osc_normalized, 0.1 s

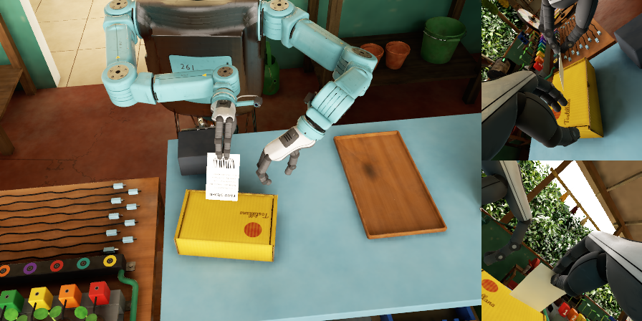R 596 129 1058, 76 0 -65, 65 0 76, 0, tips 16 42 123, 21 52 124, 5 54 124. L 610 254 1012, 3 -6 -100, -47 88 -7, 41, tips 15 -18 124, 21 -75 125, 4 -75 125. Base. Camera 1300 257 1796, -68 -9 -73, -9 100 -4

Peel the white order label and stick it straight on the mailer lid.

[0.000, 0.000, 0.000, 0.000, 0.000, 0.000, 1.00, 0.000, 0.000, 0.000, 0.000, 0.000, 0.000, 0.000, 0.000, 0.000, 0.000, 0.000, 0.000, 0.000, 0.000, 0.000, 0.13, 0.000, 0.000, 0.000, 0.000, 0.000, 0.000, 0.000, 0.000, 0.000, 0.128, 0.010, -0.006]
